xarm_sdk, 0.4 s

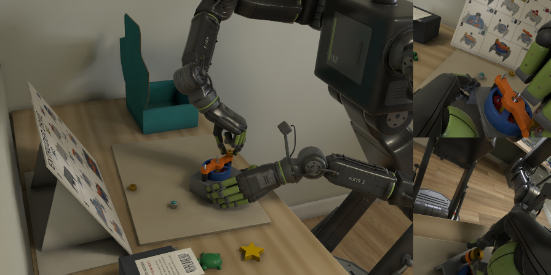R 400 -2 910, 0 1 -100, -91 42 0, 5, tips 15 33 124, 16 63 125, 6 44 68, -10 40 60, -21 40 55. L 423 48 848, 41 -74 -54, -88 -48 -1, 96, tips 16 17 121, 22 -111 121, 5 -110 125, -12 -103 123, -28 -104 103. Base. Camera 826 994 1529, -30 -83 -48, -95 32 5
right.set_servo_cartesian([399.8, -1.9, 910.0, 179.7, 0.5, -114.6])
right.set_gripper_position(45)
right.move_thumb(14.9, 33.3, 124.0)
right.move_index(15.8, 62.8, 125.0)
right.move_middle(6.3, 43.8, 68.4)
right.move_ring(-9.6, 40.0, 60.5)
right.move_little(-20.9, 40.1, 54.7)
left.set_servo_cartesian([422.8, 48.3, 848.5, -179.4, -57.6, -62.0])
left.set_gripper_position(850)
left.move_thumb(15.8, 16.9, 120.6)
left.move_index(21.8, -110.8, 121.0)
left.move_middle(4.9, -110.0, 124.7)
left.move_ring(-11.7, -102.9, 122.7)
left.move_little(-28.1, -103.5, 102.7)
base.move(0.0, 0.0, 0.0)

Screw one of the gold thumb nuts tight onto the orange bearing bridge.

right.set_servo_cartesian([400.1, -3.2, 911.7, 179.8, 0.2, -149.6])
right.set_gripper_position(0)
right.move_thumb(17.3, 44.3, 120.9)
right.move_index(16.9, 53.5, 121.9)
right.move_middle(6.4, 43.8, 64.5)
right.move_ring(-9.5, 40.9, 56.6)
right.move_little(-21.1, 40.9, 52.1)
left.set_servo_cartesian([423.3, 49.0, 848.0, -180.0, -57.6, -61.2])
left.move_thumb(15.3, 4.0, 123.6)
left.move_index(19.4, -96.9, 124.9)
left.move_middle(4.3, -99.0, 125.9)
left.move_ring(-11.0, -102.4, 122.9)
